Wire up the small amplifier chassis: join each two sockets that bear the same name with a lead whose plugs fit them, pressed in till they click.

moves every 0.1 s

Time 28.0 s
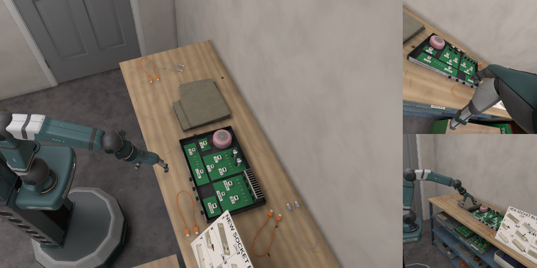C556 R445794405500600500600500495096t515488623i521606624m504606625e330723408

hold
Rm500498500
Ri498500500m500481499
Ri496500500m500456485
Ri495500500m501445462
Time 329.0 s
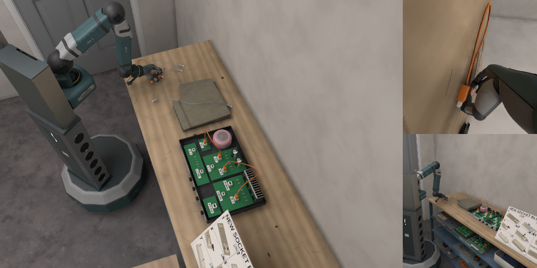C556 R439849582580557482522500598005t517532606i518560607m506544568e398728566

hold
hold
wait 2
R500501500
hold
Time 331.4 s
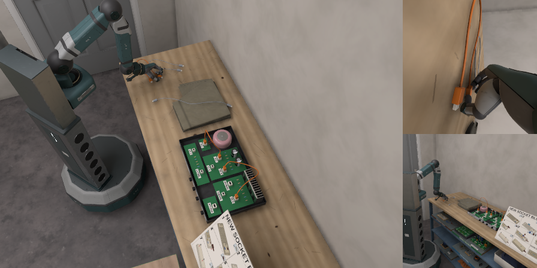C556 R439850582570568480528499596007t516531607i518561608m506544574e396723564

R500499500t502508496i502492496m500500498
R500495500500500500500t503515492i503486492m500500497
R500487500t502517491i503485491m500500497
R500480500t501513493i501490495m500500497
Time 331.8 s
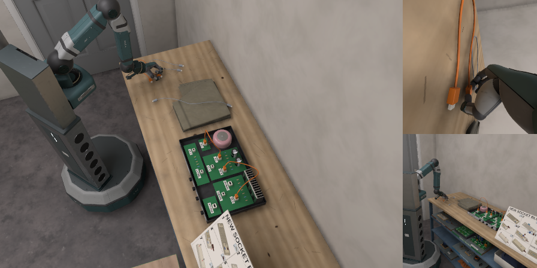C556 R438847582568570479529500596004t517532606i520559606m506544572e394719563

R500478500t502511495i501491497m500500497
R500480500t502509496i501493498m500500497
R500486500t502509495m500500497
Rm500500497
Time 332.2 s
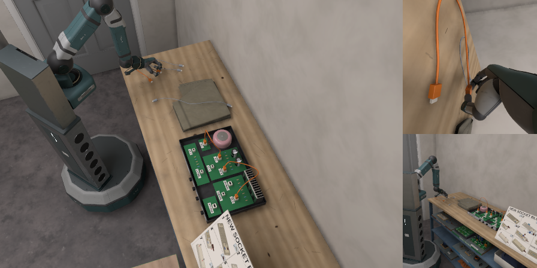C556 R438839582568570479529500596004t517533607i519559607m507544568e389712560

hold
Rm500500497
hold
R500497500
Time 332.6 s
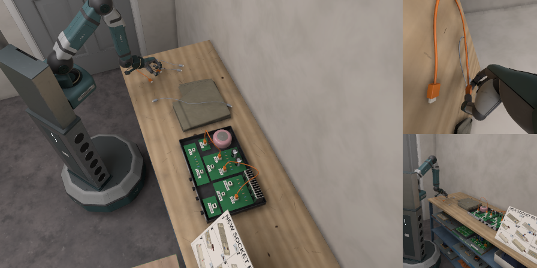C556 R438839582568570479529500596004t517533607i519559607m507544564e389711560

R501492501m500501498
R503482504
R505471507500499501500
R506460509
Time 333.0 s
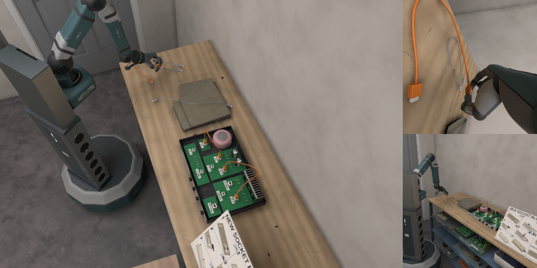C556 R440829584568571480529500596005t517533607i519559607m507545563e383705558

R507451511500499501500
R509447511
R510445510
R511445506500500501500
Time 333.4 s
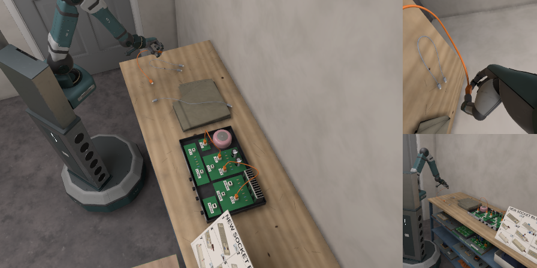C556 R444806589568571480528500596005t517533607i519559607m507545563e367691549

R512445503500501501500
R513446499500502500500
R515446496500503500500
R517446493500503500500t502510494i500492496
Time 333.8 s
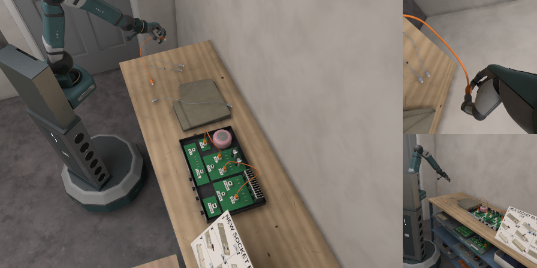C556 R449785588567572479530500595005t517533607i519559607m507545563e352685539

R518447491500504500500
R522450490500504500500
R528455490500505500500
R532460490500505500500t502512493i502490495
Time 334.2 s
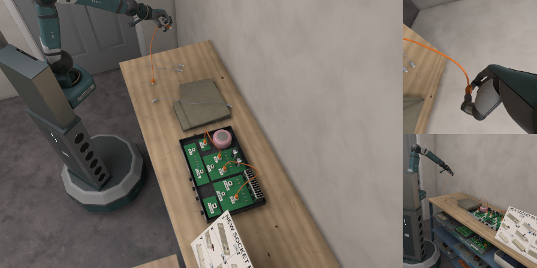C556 R460762584565572474537500593005t517533607i518559607m507545563e346683535

R533465490500505500500t502515492i502488494
R530470490500504499500t503517490i503486493
R527473491500503499500t503518488i503484491
R525477492500503499500t503520487i504483490
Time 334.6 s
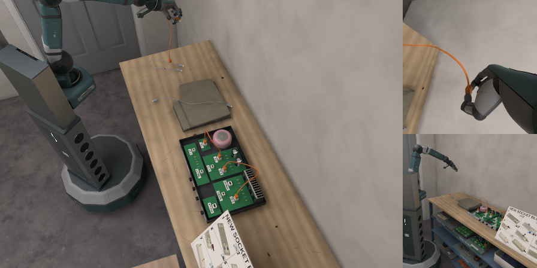C556 R471750581563572471541500591005t517533607i518559607m507545563e350684536

R524483493500503500500
R522487494500503500500
R520491495
R516494496500502499500t503519488i503484491
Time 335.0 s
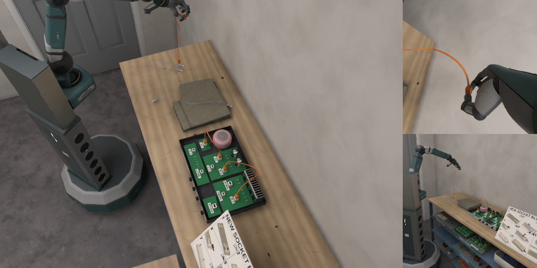C556 R481744578562572468545501589004t517533607i518559607m507545563e356686537

R511496497t503517489i503486492
R506498498t502513492i502489495m500501499
Rt502509494i501493497
hold
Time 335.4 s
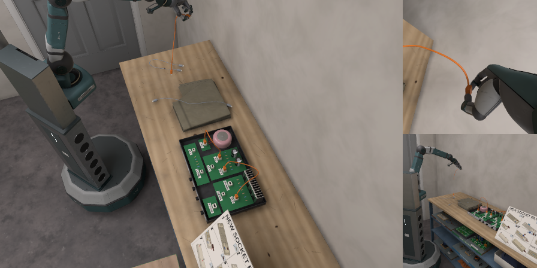C556 R483743577562571468546500589005t517533607i519560607m507546562e358686538

hold
hold
hold
hold
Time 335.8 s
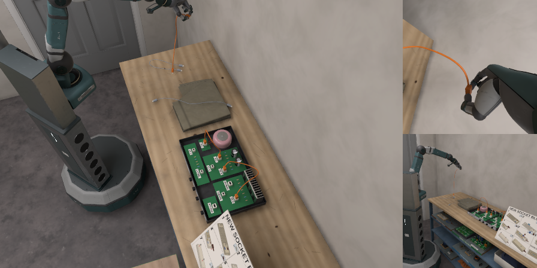C556 R483743577562571468546500589005t517533607i519560607m507546562e358686538

hold
hold
hold
hold
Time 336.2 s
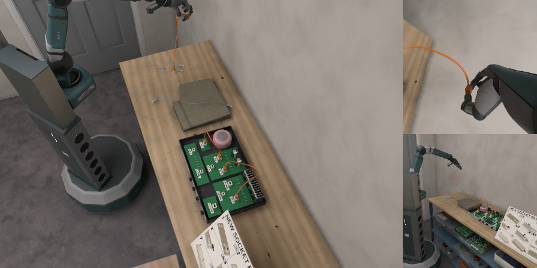C556 R483743577562571468546500589005t517533607i519560607m507546562e358686538

hold
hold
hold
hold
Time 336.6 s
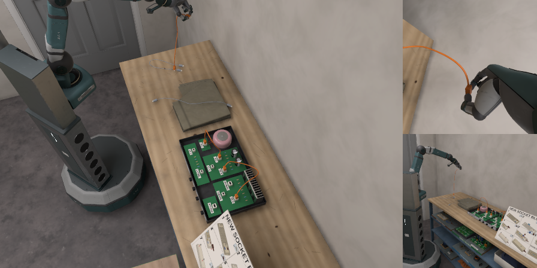C556 R483743577562571468546500589005t517533607i519560607m507546562e358686538

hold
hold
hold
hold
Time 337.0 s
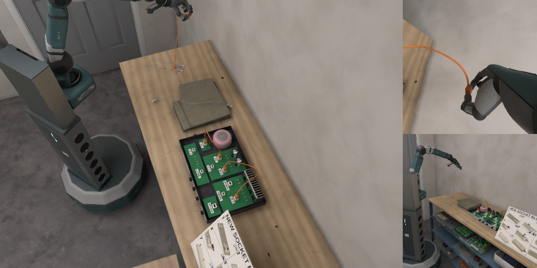C556 R483743577562571468546500589005t517533607i519560607m507546562e358686538

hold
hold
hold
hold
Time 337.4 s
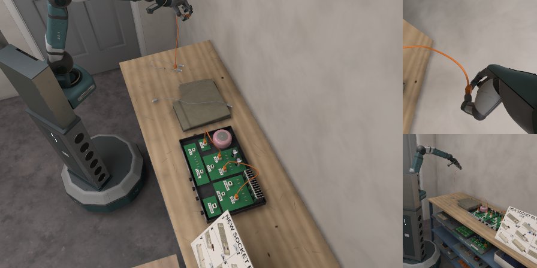C556 R483743577562571468546500589005t517533607i519560607m507546562e358686538

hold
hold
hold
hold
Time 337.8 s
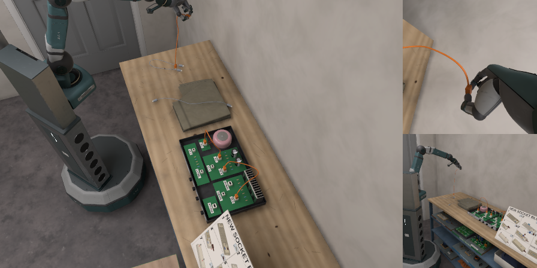C556 R483743577562571468546500589005t517533607i519560607m507546562e358686538

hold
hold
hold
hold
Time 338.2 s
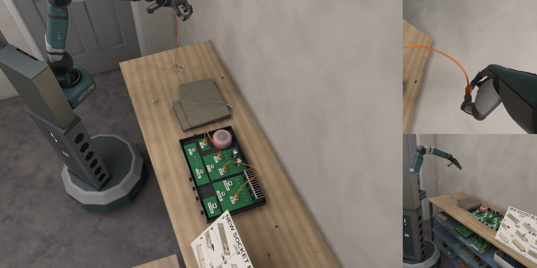C556 R483743577562571468546500589005t517533607i519560607m507546562e358686538

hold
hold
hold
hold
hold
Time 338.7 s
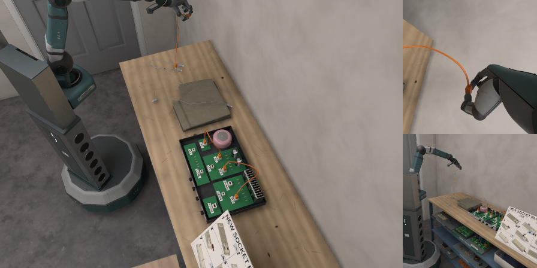C556 R483743577562571468546500589005t517533607i519560607m507546562e358686538

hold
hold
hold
B498500499
B490500495
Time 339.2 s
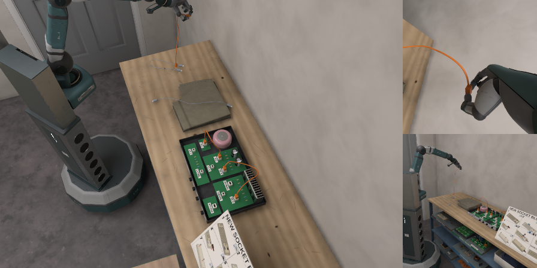C556 R483743577562571468546500589005t517533607i519560607m507546562e358686537

B478500488
B466501479
R499498497 B455501471
B446502467
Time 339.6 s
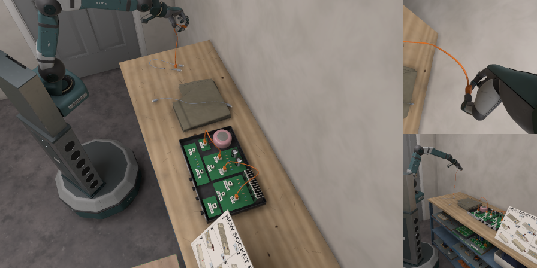C556 R478743553560571464551500586005t517533607i519560607m507546562e352686524

B440502464
R498499499 B437502463
B436502464
B439502465
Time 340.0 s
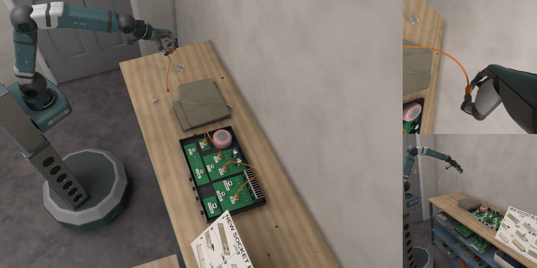C556 R465743513556571457561500579005t517533607i519560607m507546562e337686500

B444502468
B452502472
B462501479
B473501487
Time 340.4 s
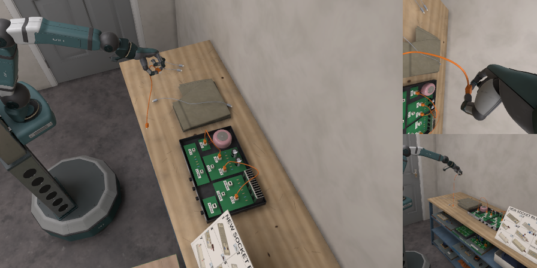C556 R454743488553571454566500575005t517533607i519560607m507546562e323686481

R501501502 B486501493
B498501494
B507500487
B514500473
